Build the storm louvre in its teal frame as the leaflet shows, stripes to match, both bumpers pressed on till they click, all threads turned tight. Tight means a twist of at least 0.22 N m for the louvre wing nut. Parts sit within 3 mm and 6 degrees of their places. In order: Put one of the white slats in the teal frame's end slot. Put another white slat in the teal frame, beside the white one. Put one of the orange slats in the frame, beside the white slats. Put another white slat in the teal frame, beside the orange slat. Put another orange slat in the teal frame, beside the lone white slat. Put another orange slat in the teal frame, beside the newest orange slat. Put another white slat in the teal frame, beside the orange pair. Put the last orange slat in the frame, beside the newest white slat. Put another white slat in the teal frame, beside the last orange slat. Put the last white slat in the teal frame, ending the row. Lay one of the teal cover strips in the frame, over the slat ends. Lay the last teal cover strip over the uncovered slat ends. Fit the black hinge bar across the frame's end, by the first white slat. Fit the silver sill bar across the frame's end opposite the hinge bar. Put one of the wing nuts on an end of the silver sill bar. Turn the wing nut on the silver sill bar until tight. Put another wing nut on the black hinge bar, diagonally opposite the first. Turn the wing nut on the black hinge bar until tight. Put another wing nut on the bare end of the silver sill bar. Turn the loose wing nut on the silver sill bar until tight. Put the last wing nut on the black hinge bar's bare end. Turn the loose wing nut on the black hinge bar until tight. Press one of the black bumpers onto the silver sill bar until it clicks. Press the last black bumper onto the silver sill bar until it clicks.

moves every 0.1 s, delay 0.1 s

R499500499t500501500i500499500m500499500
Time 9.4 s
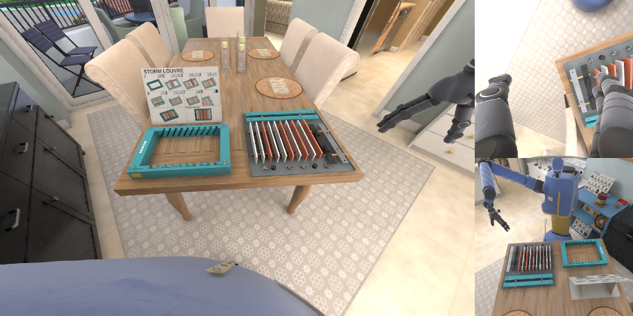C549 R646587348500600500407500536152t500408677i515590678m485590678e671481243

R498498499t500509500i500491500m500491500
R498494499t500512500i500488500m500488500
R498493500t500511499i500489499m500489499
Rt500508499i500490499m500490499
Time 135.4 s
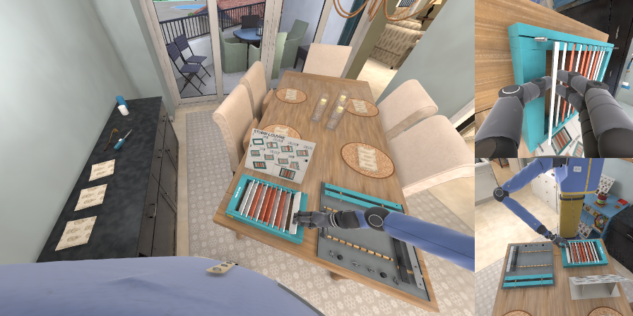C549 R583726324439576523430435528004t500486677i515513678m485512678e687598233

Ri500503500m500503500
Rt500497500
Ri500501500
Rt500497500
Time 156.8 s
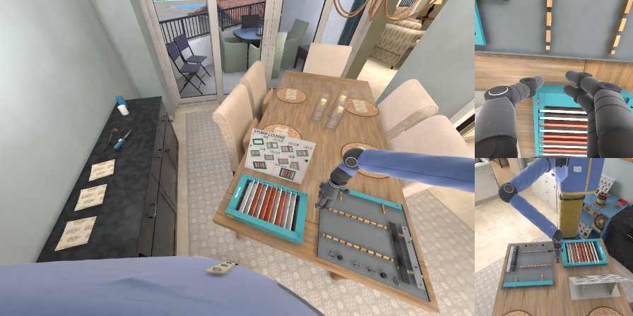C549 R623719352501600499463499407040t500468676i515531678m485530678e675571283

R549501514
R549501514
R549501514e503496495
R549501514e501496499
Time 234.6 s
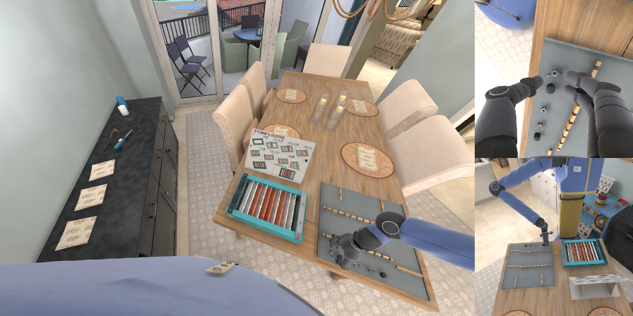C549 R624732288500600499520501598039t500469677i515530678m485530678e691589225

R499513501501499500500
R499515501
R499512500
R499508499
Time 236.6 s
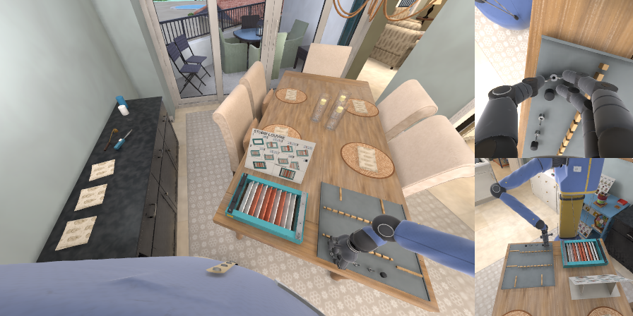C549 R624739288500600500520500598025t500472677i515525678m485515678e690592226

Rm500495500
Rm500495500
Rt500502499m500500499
Rt500505498i500498499m500499499
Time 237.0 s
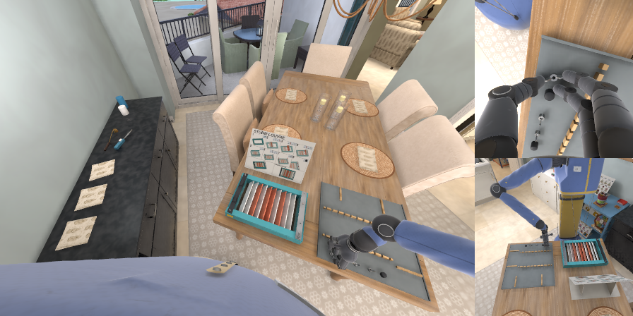C549 R624739288500600500520500598023t500472677i515525678m485509678e690592226

Rt500507498i500496499m500499499
hold
Rt500504499
Ri500495499m500499500
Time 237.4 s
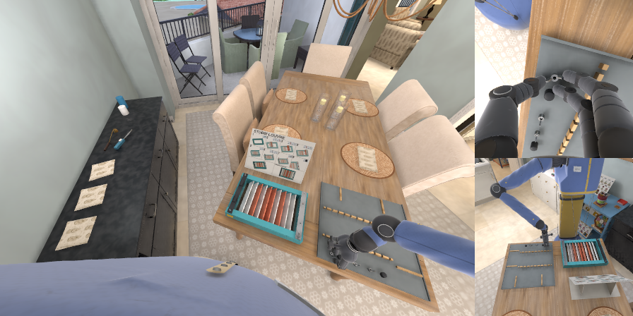C549 R624739288500600500520500598020t500475676i515526678m485509677e690593226

hold
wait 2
R498491500t500506498i500492498m500497499
R497481501t500510497i500489497m500495498
R493473506500497499500m500495498e504486502
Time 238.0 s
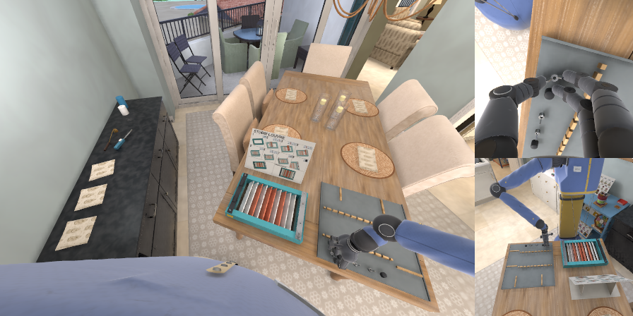C549 R624736288500600500520500598018t500475676i515525678m485507677e690592225

R487469512500494499500t500510497i500488496m500496498e502486513
R479467522500490500500
R472469528499487500500i500487496
R467475533499485500500
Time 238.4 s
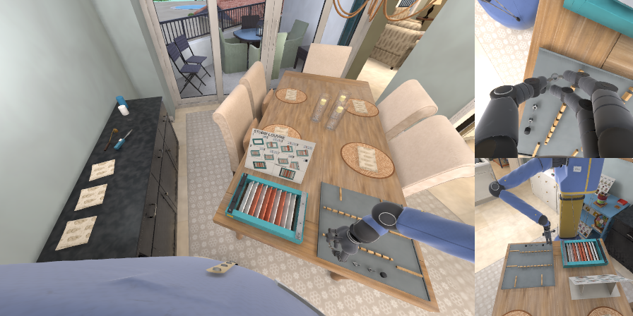C549 R617723295500600501509499600015t500477676i515526678m485502674e691587230

R465481536499483499500
R464488537499482499500e486500555
R462494538500482500500
R462498539500482500500
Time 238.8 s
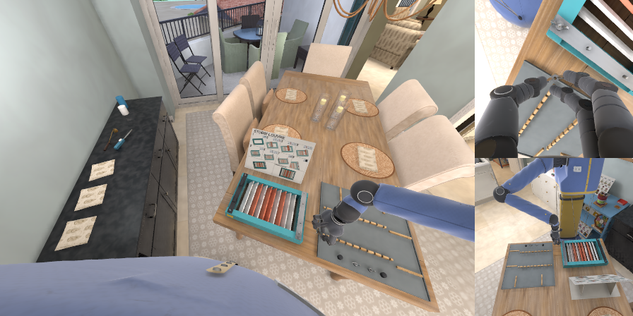C549 R603716311500600500483500599015t500477676i515526678m485502674e686588251

R462500537499483500500
R463499538500483499500e475503551
R462499539500482500500e473500550
R462500540500482500500e472500547
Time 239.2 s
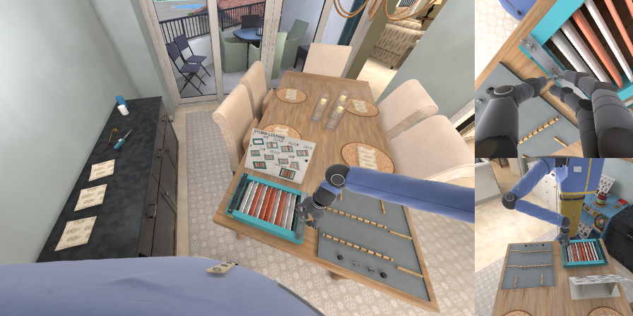C549 R588715327501600500459500591015t500477676i515526678m485502674e675591274

R462500538500482500500e471502543
R462500538501482500500e470501541
R462499539501482500500e468499541
R463499538500482500500e467498539
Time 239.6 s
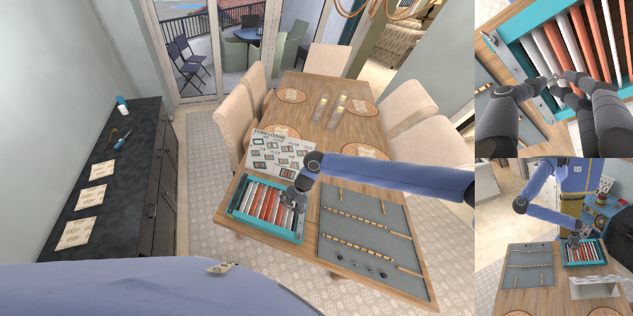C549 R572715344500600500436500576015t500477676i515526678m485502674e662592294

R463499538500482500500e466497537
R461500539501482500500e464497536
R461500539501482500500e463497534
R463500538501483500500e463496532
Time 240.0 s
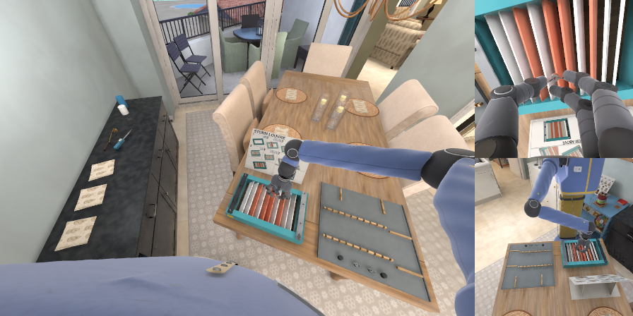C549 R557715360500600499418501557015t500477676i515526678m485502674e646592311

R463499538501483500500t500508498i500486495
R462499538501482500500
R462499539501482500500
R462500539500482500500
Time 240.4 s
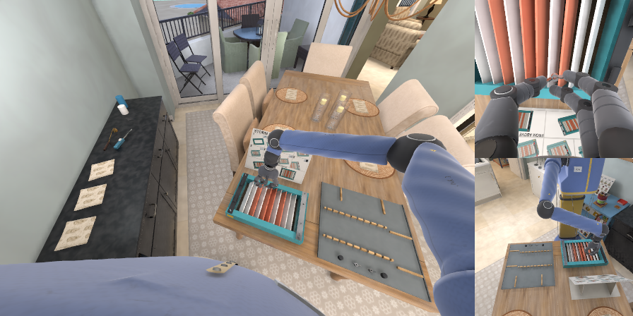C549 R541715377500600499406500533015t500476676i515525678m485502674e629590325

R463500538500482500500e454491526
R463500537501482500500
R463499537501483500500
R467501533501485500500
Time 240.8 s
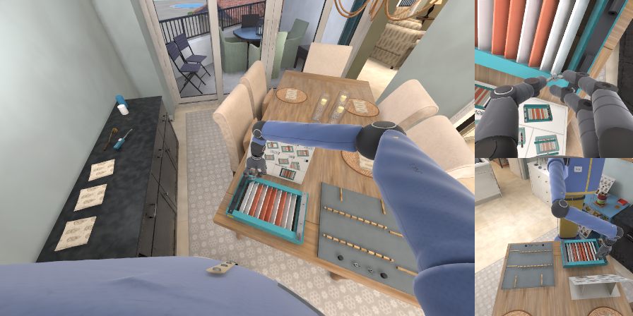C549 R526715394500600499400500507015t500476676i515525678m485502674e609588336

R472502529501487500500
R481508519501491500500
R490513509501495500500
R497511502
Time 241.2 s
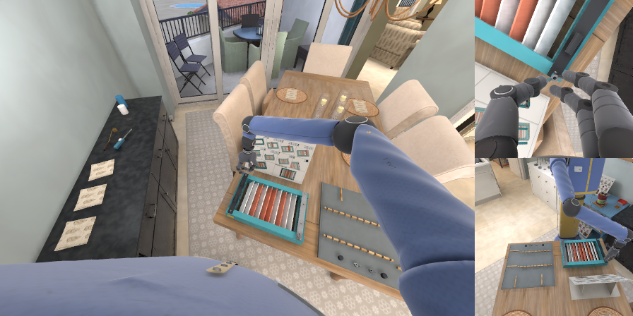C549 R516717405500600498401500490015t500476676i515525678m485502674e593587342

hold
R500500499
hold
R499500499501500500500
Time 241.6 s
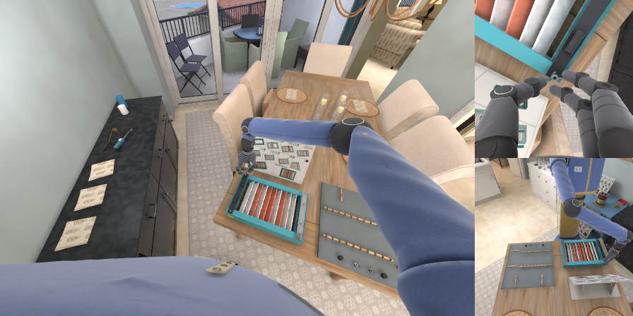C549 R516719405500600499401500489015t500476676i515525678m485502674e591589342

hold
hold
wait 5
R498501499
hold
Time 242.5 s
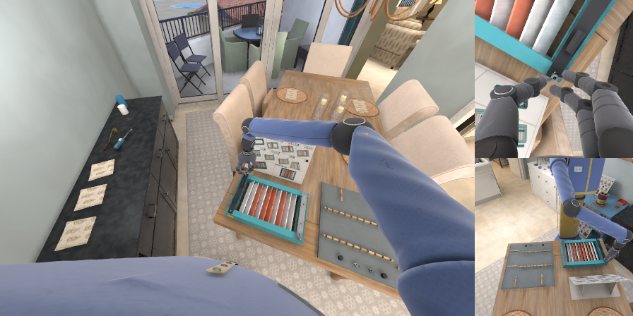C549 R516719405500600500401500489015t500476676i515525678m485502674e591589342

hold
hold
R499503498
R499505497
R499505498
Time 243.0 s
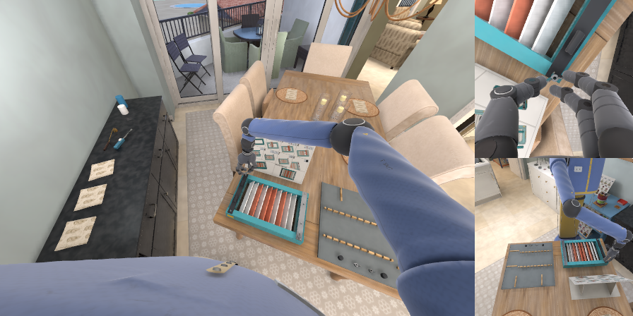C549 R516720404500600500401500489015t500476676i515525678m485502674e591589342

R499504500500500499500
R499503501
R498503501
R499502501
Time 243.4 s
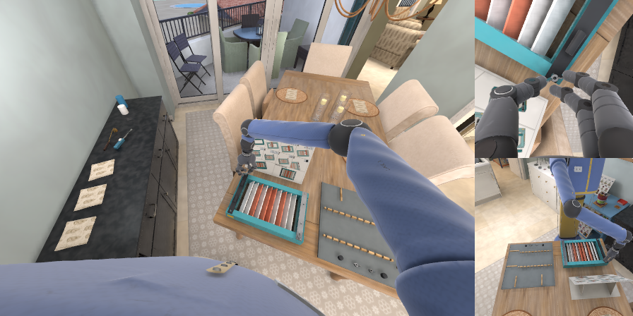C549 R516721405501600500401501489015t500476676i515525678m485502674e590590342

R499502500
hold
hold
hold
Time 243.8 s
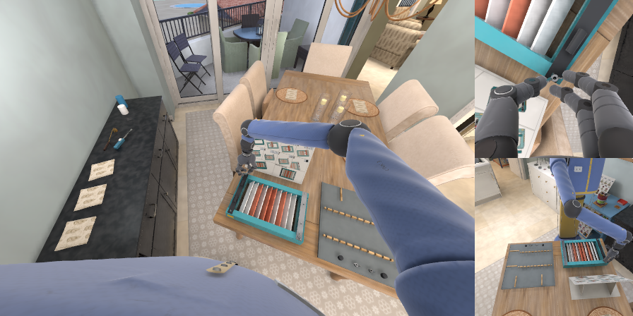C549 R516722405501600500401501489015t500476676i515525678m485502674e590591342

R499502500
R499503500
R499502499
hold
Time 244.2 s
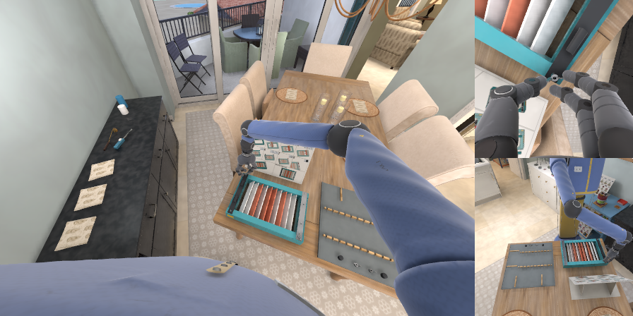C549 R516722405501600500401501489015t500476676i515525678m485502674e589591342

hold
R499502499
R499503499
R499504499e497499501
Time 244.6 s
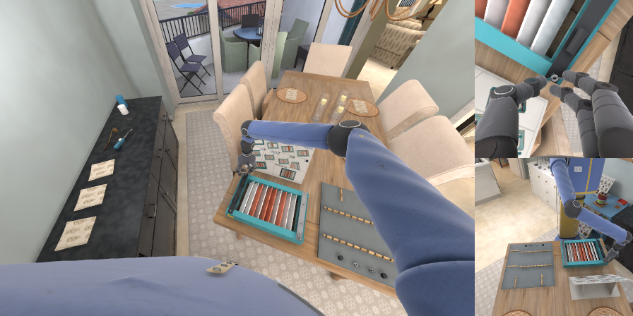C549 R516723405501600500401501489015t500476676i515525678m485502674e590591342

R499504499e497499501
R499503498e497501501
R499502498t500507498i500490497e499500500
Rt500502499i500497499
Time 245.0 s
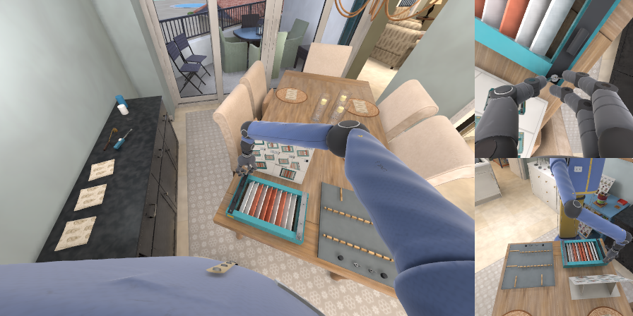C549 R516724405501600500401501489015t500476677i515525677m485502674e589591342

Rt500499500i500501500m500501500
Rt500498500i500502500m500502500
Rt500497500i500503500m500504500
Rt500496500i500504500m500505500
Rt500496499m500516502
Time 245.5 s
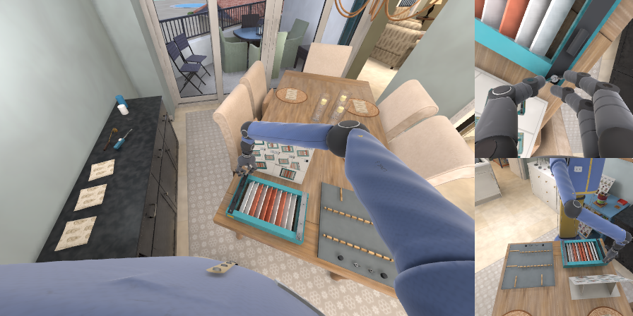C549 R516724404501600500401501489021t500472677i515528678m485504674e589591342

Rt500499500i500501500m500519503
Rt500502500i500497500m500516503
Rm500509502
hold
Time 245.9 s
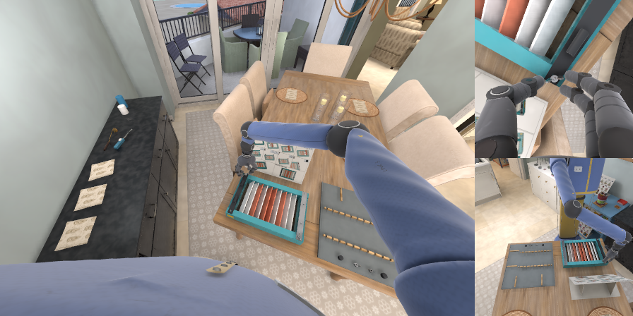C549 R516724404501600500401501489032t500471677i515528678m485523677e589591342

Rm500502500
hold
Rm500501500
hold
R498501501
R493501507
R487501512500501500500
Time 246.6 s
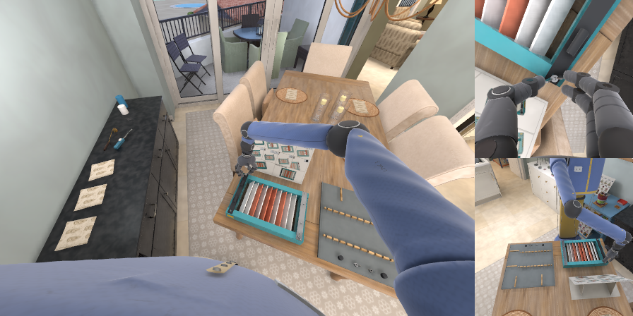C549 R516724405501600500401501489032t500472676i515527678m485526678e589591342

R483501508
R485501499500500500500
R499501491
R512500486
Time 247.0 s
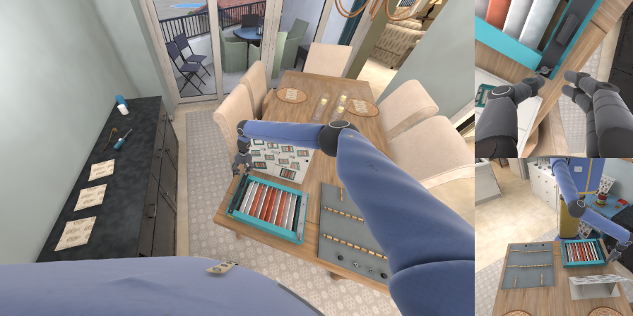C549 R510724407501600499401501490032t500472676i515527678m485526678e583592343

R511500480
R502501476t500499500
R488501478
R478501486
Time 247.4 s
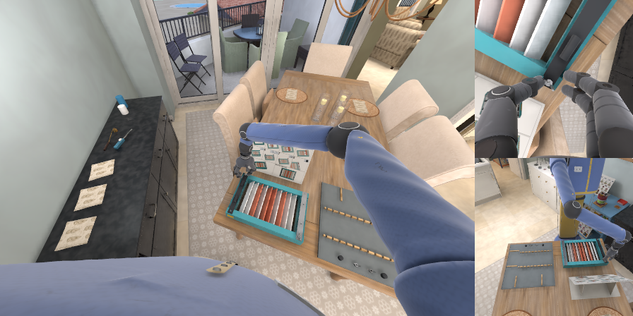C549 R513724400501600500401501489033t500471677i515527678m485526678e590593341

R474500498e478499506
R476500510
R485500520t500504499
R496500525
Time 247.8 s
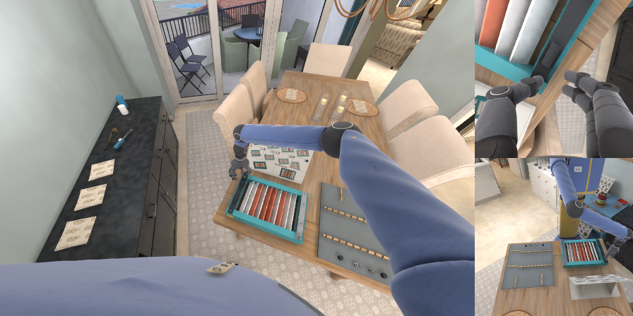C549 R505724399501600499401501489034t500470677i515527678m485526678e584593343

R509500522
R519500515
R523501502t500498501
R523500491t500497501
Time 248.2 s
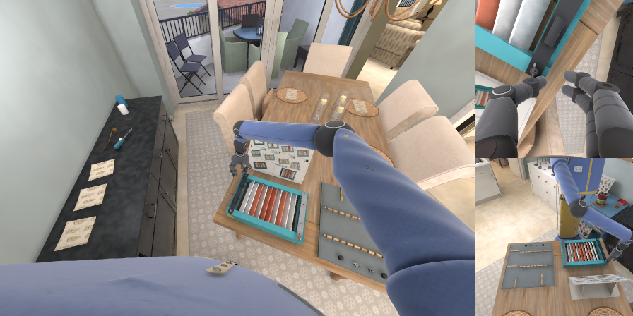C549 R507724407501600499401501489028t500476675i515527678m485526678e581593343

R516500481t500496502
R504501475t500496502
R490501477t500496501e504500499
R480501483
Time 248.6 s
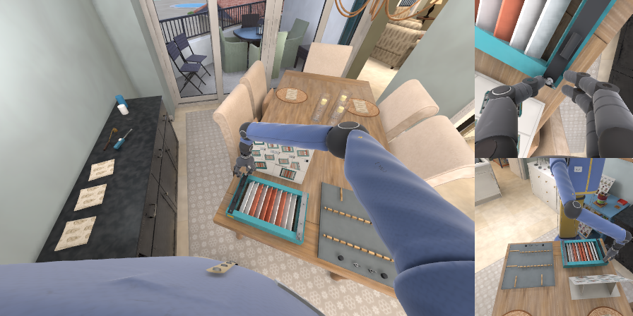C549 R513724401501600500401501489032t500472677i515527678m485526678e590592341

R475501496
R476501507t500503499
R483501517t500505499
R494501524t500505499
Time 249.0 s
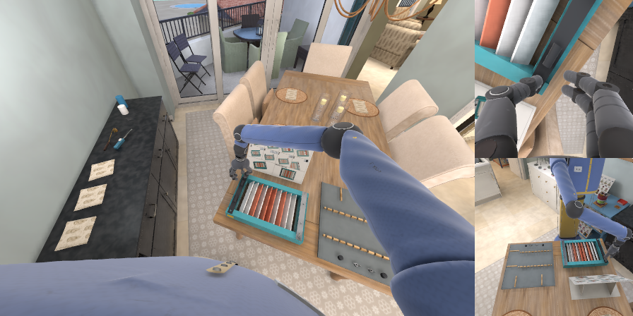C549 R505724399501600499401501489036t500468678i515527678m485526678e584593343

R507500524t500504499
R517500518
R523500505
R524500493t500497501
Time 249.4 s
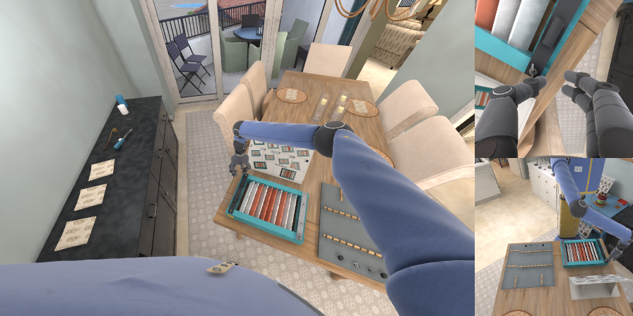C549 R507724407501600499401501490028t500476676i515527678m485526678e580593343

R518500483
R507501476t500496501e520497496
R493501476t500496501
R483501481
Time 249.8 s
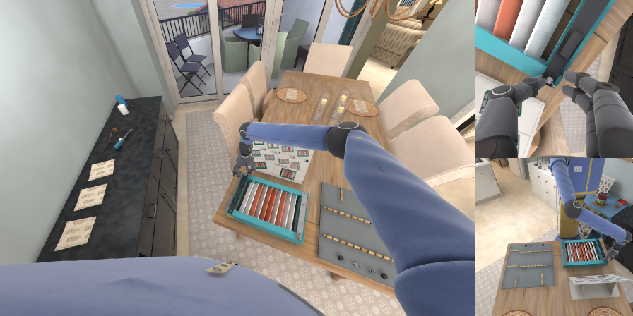C549 R513724401501600500401500489032t500472677i515527678m485526678e589592341

R476501493
R475501505t500503499
R481501516
R491501523t500505499
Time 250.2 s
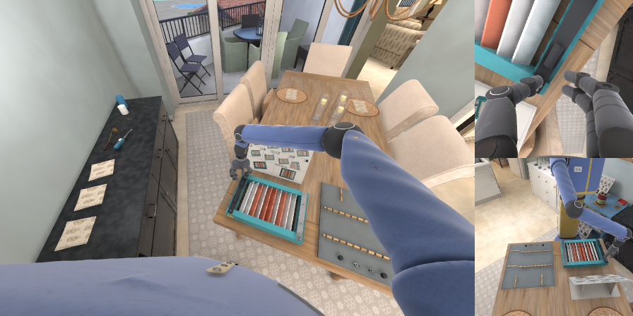C549 R505724398501600499401501489036t500468677i515527678m485526678e585593342

R504500524
R515500519
R522500508
R524501496
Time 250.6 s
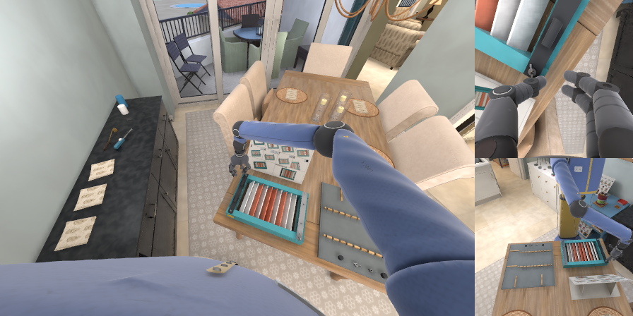C549 R506724407501600499401501490029t500475676i515527678m485526678e580593343

R519500485t500496501
R510500477e523497495
R497501476t500496501e512498497
R485501479
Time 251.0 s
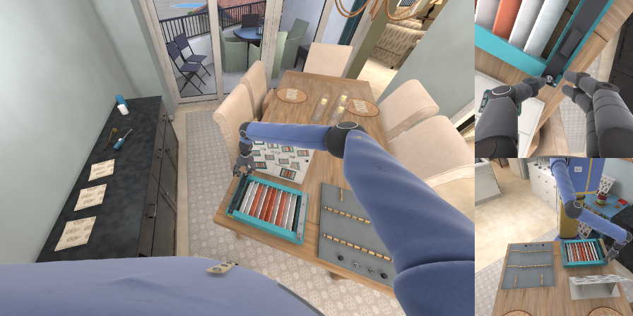C549 R513724402500600500401500489032t500472677i515527678m485526678e589592341

R477501490
R474501502
R479501513t500504499
R488501521
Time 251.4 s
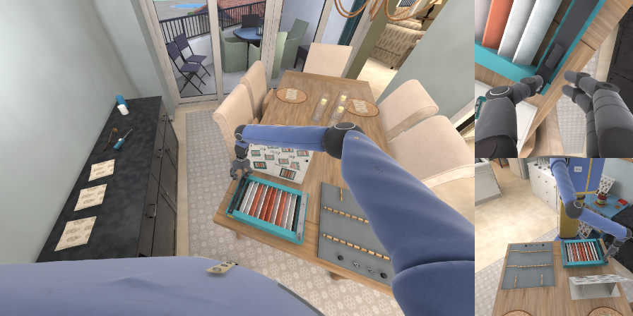C549 R506724398501600500401501489036t500468677i515527678m485526678e585593342

R501501525t500504499
R513501521
R521500511
R523500499t500498501
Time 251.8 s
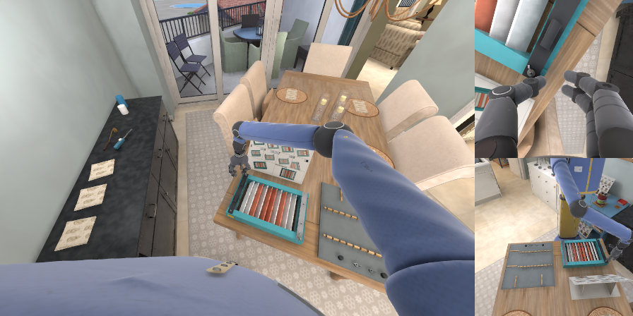C549 R506725406501600499401501490029t500475676i515527678m485526678e580593343

R518500493t500497501
R510500492t500496501
R504500494t500495501
hold
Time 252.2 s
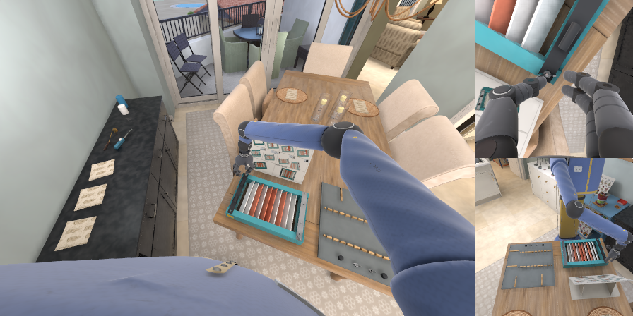C549 R512724405500600500401500489029t500475676i515527678m485526678e586593342

Rt500496501
Rt500497501
Rt500502501i500497501m500497501
R501501499t500505500i500491500m500496500
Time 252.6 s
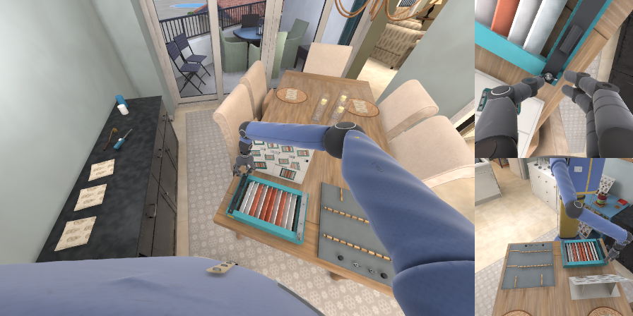C549 R513724405500600500401500489033t500471677i515527678m485526678e587593342

R502501499t500506500i500495500m500495500
R502501499t500506500i500495500m500494500
R502501499t500506500i500497500m500495500
R502501499t500505498i500496499m500497499e500496501
